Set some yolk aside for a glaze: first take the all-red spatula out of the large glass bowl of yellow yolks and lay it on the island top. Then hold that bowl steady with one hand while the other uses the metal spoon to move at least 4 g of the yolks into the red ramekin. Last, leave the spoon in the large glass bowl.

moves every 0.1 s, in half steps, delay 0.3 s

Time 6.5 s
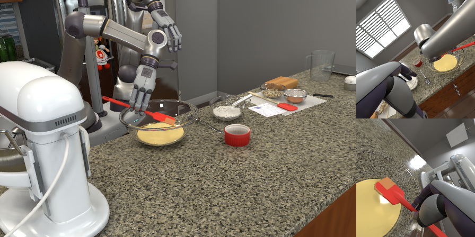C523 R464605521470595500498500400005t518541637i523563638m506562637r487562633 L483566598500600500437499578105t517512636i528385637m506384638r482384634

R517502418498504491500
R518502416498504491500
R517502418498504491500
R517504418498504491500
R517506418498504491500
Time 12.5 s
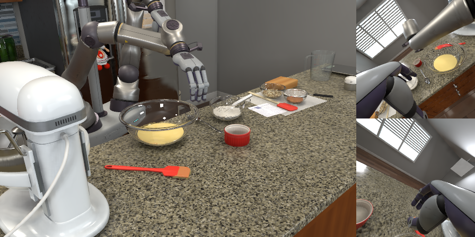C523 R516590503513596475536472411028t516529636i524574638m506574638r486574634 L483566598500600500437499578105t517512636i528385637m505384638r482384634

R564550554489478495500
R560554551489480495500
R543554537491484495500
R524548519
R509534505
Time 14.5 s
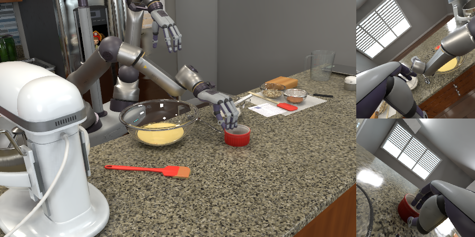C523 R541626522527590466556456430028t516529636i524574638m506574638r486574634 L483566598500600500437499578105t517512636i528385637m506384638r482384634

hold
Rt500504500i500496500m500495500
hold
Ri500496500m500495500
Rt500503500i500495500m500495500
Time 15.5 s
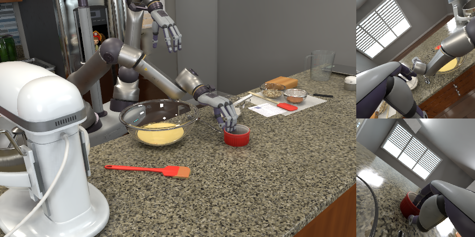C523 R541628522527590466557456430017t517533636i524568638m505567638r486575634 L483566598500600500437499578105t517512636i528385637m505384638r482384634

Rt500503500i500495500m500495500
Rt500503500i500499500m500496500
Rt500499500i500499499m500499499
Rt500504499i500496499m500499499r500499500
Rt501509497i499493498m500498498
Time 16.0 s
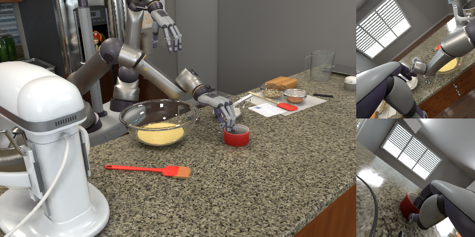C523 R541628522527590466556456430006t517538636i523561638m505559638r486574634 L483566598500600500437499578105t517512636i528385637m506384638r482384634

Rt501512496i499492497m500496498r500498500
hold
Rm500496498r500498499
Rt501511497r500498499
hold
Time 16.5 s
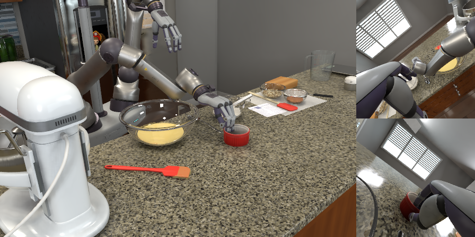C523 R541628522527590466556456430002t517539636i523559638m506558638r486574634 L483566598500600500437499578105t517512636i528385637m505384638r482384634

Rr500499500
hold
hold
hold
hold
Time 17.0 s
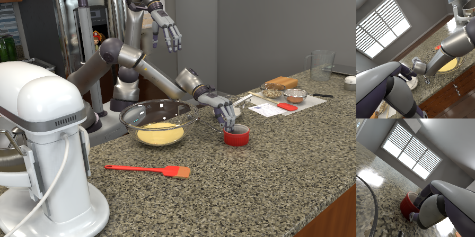C523 R541628522527590466557456430002t517540636i523559637m505557637r486573633 L483566598500600500437499578105t517512636i528385637m505384638r482384634

R496492501500504500500
R489484503500508500500
R474486505498516499500
R463494506498524499500
R465498507500524500500
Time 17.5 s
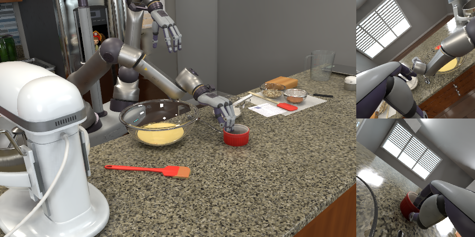C523 R541628522527590466556457429002t517540636i523559637m506558637r486573634 L483566598500600500437499578105t517512636i528385637m506384638r482384634

R474502505500520500500
R484508504500512500500
R494514500
R498512499
hold
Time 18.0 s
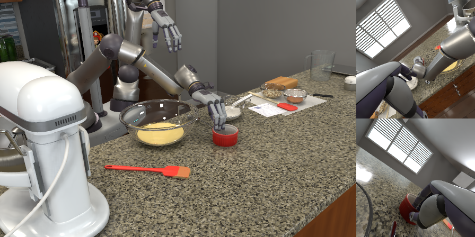C523 R533626523521590462542456420001t517540636i523558637m506558637r486572634 L483566598500600500437499578105t517512636i528385637m505384638r482384634

hold
R500500500500500500500t499508497i499492498m500495498r500498500
hold
hold
hold
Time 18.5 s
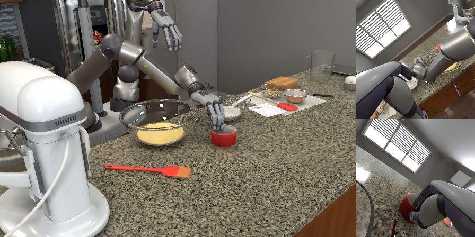C523 R532627523520590461541456420001t518541636i523559638m505558638r486573634 L483566598500600500437499578105t517512636i528385637m506384638r482384634

R500500500
hold
hold
R500500500
Rt499507498i500495498m500497499
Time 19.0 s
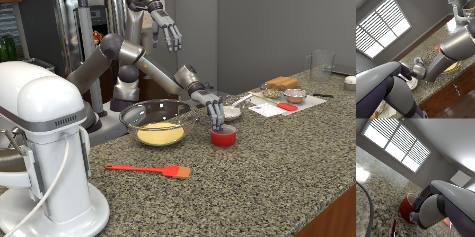C523 R532626523520590461540456420001t517540636i523558638m506557638r486571634 L483566598500600500437499578105t517512636i528385637m506384638r482384634

Rt500502500i500499500m500499500
Rt500499500i500501500m500501500r500501500
Rt500499500i500501500m500502500r500502500
Rt500498499i500501499m500502499r500503500
Rt500497500i500502500m500503500r500503500
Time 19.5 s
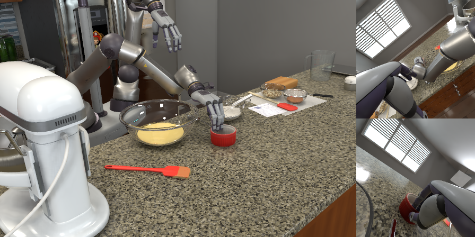C523 R532626523520590461541456420002t517540636i523559638m506558638r486571634 L483566598500600500437499578105t517512636i528385637m506384638r482384634

Rt500493500i501508499m500508499r499506500
Rt499487501i501512499m500512500r499511500
Rt499488501i501515500m500513500
Rt499493500i501509500m500510500r500505500
Rt500499500r500499500
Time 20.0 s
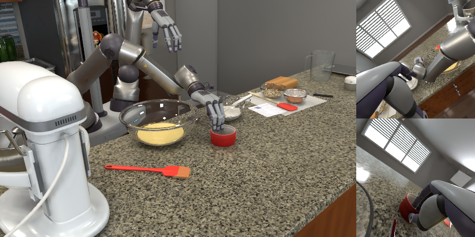C523 R532626523520590461541456420010t518536636i523563638m505562638r486576634 L483566598500600500437499578105t517512636i528385637m505384638r482384634

Rr500497500
Rr500496500
Rr500496500
Rr500495500
hold
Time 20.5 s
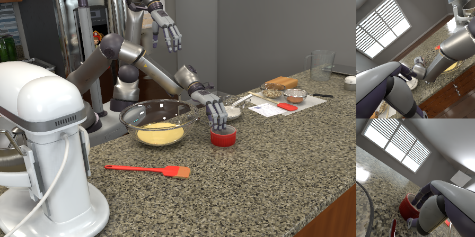C523 R532626523520590461541456420034t517526637i525576638m506576637r485583634 L483566598500600500437499578105t517512636i528385637m506384638r482384634

R500498500
R500490500
R500478500499500502500
R499458502501498502500
R498446506503494505500
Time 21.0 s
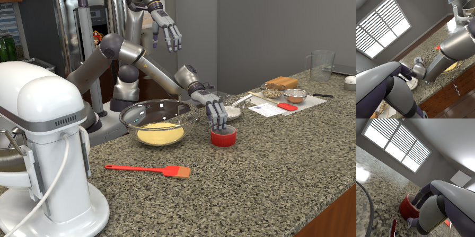C523 R532626523520590461541456420033t517526637i525576638m506577637r486577634 L483566598500600500437499578105t517512636i528385637m506384638r482384634

R494450513504484507500
R493458519507476512500
R492464521508472515500
R494468521509474513500
R494478515505480510500
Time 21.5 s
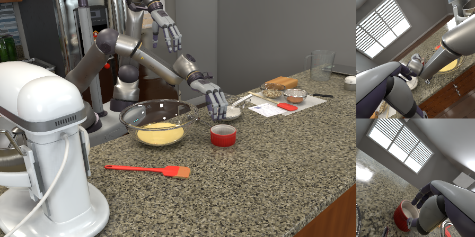C523 R532617524519591463545458421033t517526637i525576638m505577637r486577634 L483566598500600500437499578105t517512636i528385637m505384638r482384634

R497486512504486507500
hold
hold
R501500498500500500500
hold
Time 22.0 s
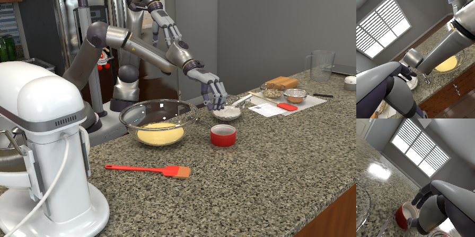C523 R530608530516595473566469432033t517526637i525576638m505577637r486577634 L483566598500600500437499578105t517512636i528385637m506384638r482384634

hold
Ri500501500
Rt500495501i501507502m500496499r500499500
Rt500483502i502519503m500481490r501486494
Rt500473501i503529501m500472482r502468480
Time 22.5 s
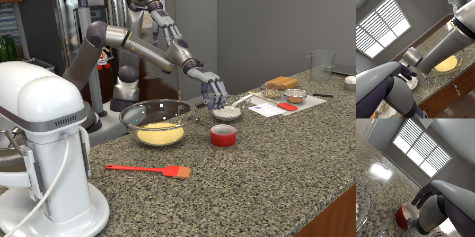C523 R530608530516595473567470432033t517526637i525576638m506577637r486577634 L483566598500600500437499578105t517512636i528385637m505384638r482384634

Rt500471499i502527498m500470470r503463471
Rt500476497i502520497m500479476r502469462
hold
Rm500494490r500494486
Rm500497493r500498494
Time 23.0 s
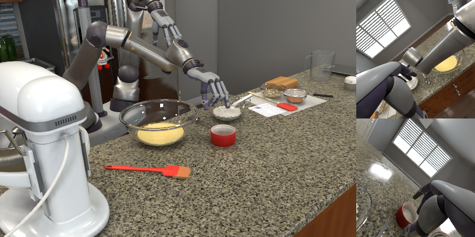C523 R530608530516595473567470432058t517502638i527604640m505549620r488548617 L483566598500600500437499578105t517512636i528385637m505384638r482384634

hold
R499500502500498500500t500507501i500497501
R497500503501496502500t500513501i499491501
R496502505503492505500t500515501i499489501
R495502511506486508500t500512500i499489500
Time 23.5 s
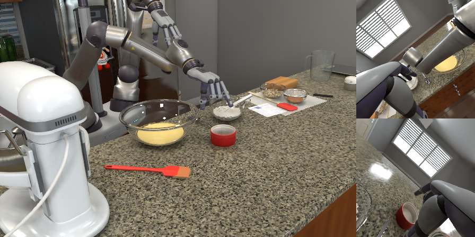C523 R530608530516595473567470432071t517488636i528614638m506537600r489531589 L483566598500600500437499578105t517512636i528385637m506384638r482384634

R494502515507480510500t500509497i499491499
R493498517507478510500t500510490i499491497
R491500516509476513500t500514480i499490490
R491502518509476513500t500511482i499487479
R493502519509476513500t500510487i500488479
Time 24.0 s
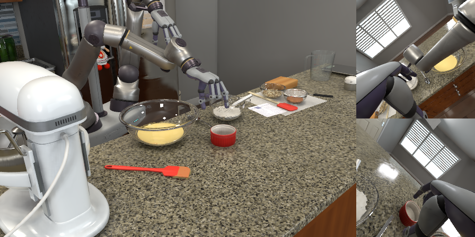C523 R528609532513597478575476438045t517506637i527600639m506537599r489531588 L483566598500600500437499578105t517512636i528385637m506384638r482384634

R493500519509476513500t500509493i500489485
R493502519509476513500t500505497i499490494
R492502521509476513500t500504498i499491498
R492502521509474513500t500503499i500495500
R493502519506474514500t500502499i500500499m500500499
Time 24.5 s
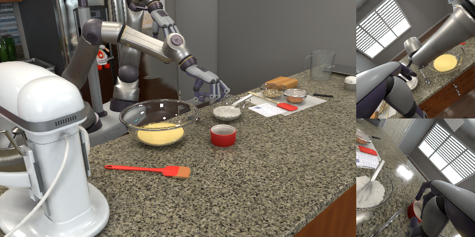C523 R526609537507599487588488454020t517523616i526583617m505537599r489531588 L483566598500600500437499578105t517512636i528385637m506384638r482384634

R493502519506476514500t500504499i500498499m500499497r500499497
R493502519507478512500t499500500i500499500m500500499r500500499
R494506515508482509500t500502499i500496499m500499498r500500498
R497516510507488506500t500504499i499495498m500498495r500499495
R499524504503492505500t500501500i500499500m500500501r500500501
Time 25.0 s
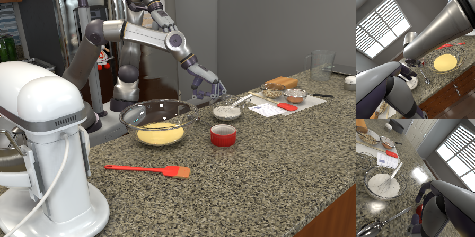C523 R524609543496600494597503477009t517529613i525574613m506536598r489530588 L483566598500600500437499578105t517512636i528385637m505384638r482384634

R499526502t500499501i500502502r500500503
R500528500i500503502
R500528500r500501502
R500528500
R500526500
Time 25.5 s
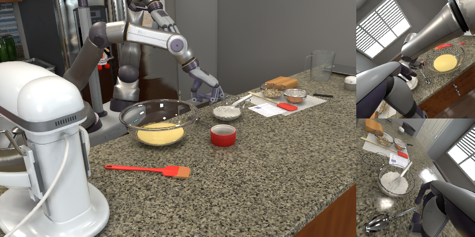C523 R522614545491600498599509488005t517531612i525571613m506536597r489530586 L483566598500600500437499578105t517512636i528385637m506384638r482384634

R500528500
R500526500
R500522500
R500512500
R500504500
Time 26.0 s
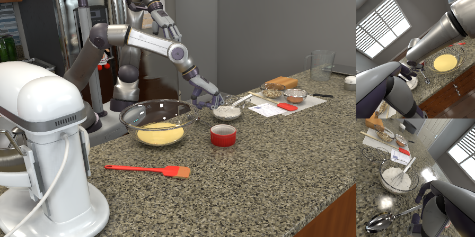C523 R522621545491600498599509488007t517530613i525572614m505536598r489531588 L483566598500600500437499578105t517512636i528385637m505384638r482384634

hold
hold
R504510495502502499500
R509520490502506499500
R509524492502506501500
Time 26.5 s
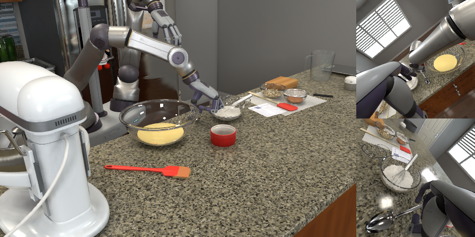C523 R522624545491600498599509488007t517530613i525572614m506536598r489531588 L483566598500600500437499578105t517512636i528385637m505384638r482384634

R506526495
R503528497
R500528500
R497526503
R494526505
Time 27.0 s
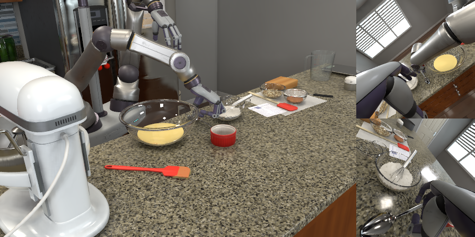C523 R524629544491600499598509485007t517530613i525572614m505536598r489531588 L483566598500600500437499578105t517512636i528385637m505384638r482384634

R496524505
R497522503
hold
R500504500
hold
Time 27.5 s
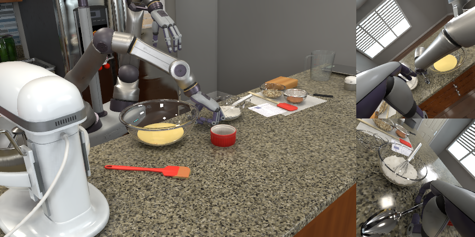C523 R523636545491600499598509485007t517530613i525572614m505536598r489531588 L483566598500600500437499578105t517512636i528385637m506384638r482384634

hold
R500502500500502500500i500501501
hold
hold
hold
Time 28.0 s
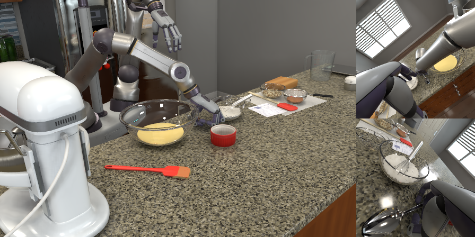C523 R523638545491600500598509485007t517530613i525572614m506536598r489531588 L483566598500600500437499578105t517512636i528385637m506384638r482384634

hold
Ri500502502
hold
hold
Rt500505500i499496501
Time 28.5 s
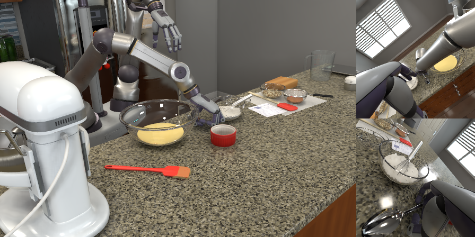C523 R523638545491600500598508484007t517530613i525572614m505536598r489531588 L483566598500600500437499578105t517512636i528385637m505384638r482384634

R500504500
Ri499495500
Rt500502500i499495500
R498502499t500502500i499495500
Ri500496501
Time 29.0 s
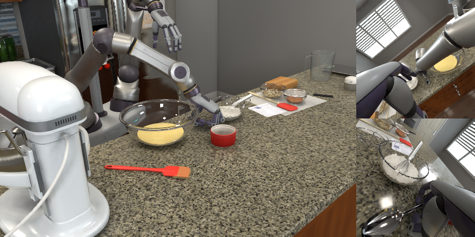C523 R523638545492600500598508484002t517533613i525569614m506536598r489531588 L483566598500600500437499578105t517512636i528385637m506384638r482384634

R500500500t500503500i499496501
Rt500499499i500501500
R500502500t501500499i500499499m500500499r500499498
Rt501502498i500498497m500498495r500498495
R500502500t501505498i500495498
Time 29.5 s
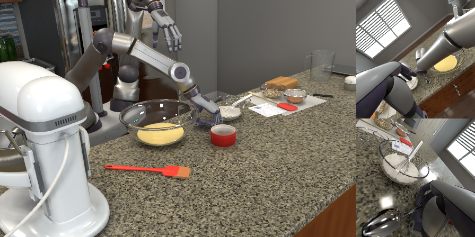C523 R523638545491600500598509484000t517537613i524562614m505536598r489531588 L483566598500600500437499578105t517512636i528385637m506384638r482384634

Rm500498495r500499495
R500502500t500504499m500498495r500499495
R500502500t500503500i500497500m500498495r500499495
R500502500t500503500m500498495r500499495
R500502500i500497500m500499495r500499495
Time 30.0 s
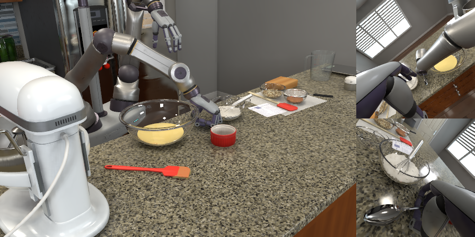C523 R523638545491600500598509484000t518539611i524559612m505534594r489529584 L483566598500600500437499578105t517512636i528385637m506384638r482384634

R500504500t500503499i500497499m500499495r500499495
Rt500503499i500497499m500499495r500500495
R498504499m500499495r500500496
Rt501503499i500497500m500500496r500500496
Rm500500497r500500498
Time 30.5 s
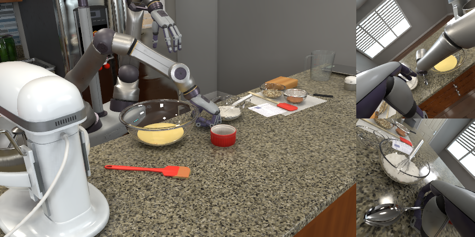C523 R523639545491600500598509484000t517543611i523555611m505532585r489528575 L483566598500600500437499578105t517512636i528385637m505384638r482384634

R500504500t501503499m500501497
hold
Rt501504498
R498504499
R498502499
